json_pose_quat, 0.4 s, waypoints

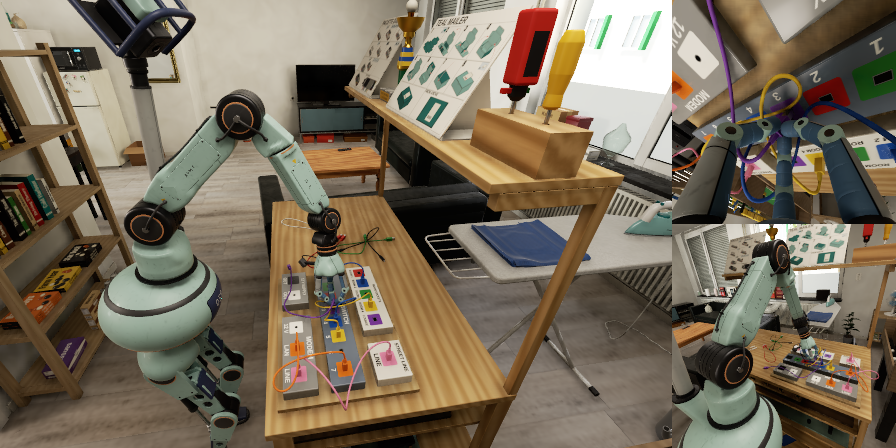R 458 -113 901, 5 -30 -95, 89 44 -9, 5, tips 0 -13 145, 4 2 142, -12 7 145. Base. Camera 351 -819 1580, 14 85 -50, 99 -16 0
{"arm": {"position": [0.458, -0.113, 0.901], "rotation": [0.103, 0.516, 0.842, -0.116], "gripper": 0.005, "thumb": [0.000, -0.013, 0.145], "index": [0.004, 0.002, 0.142], "middle": [-0.012, 0.007, 0.145]}, "base": [0.000, 0.000, 0.000]}

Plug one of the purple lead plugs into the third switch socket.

{"arm": {"position": [0.458, -0.112, 0.901], "gripper": 0.000, "thumb": [0.000, 0.001, 0.138], "index": [0.000, 0.000, 0.139], "middle": [0.004, -0.007, 0.134]}}
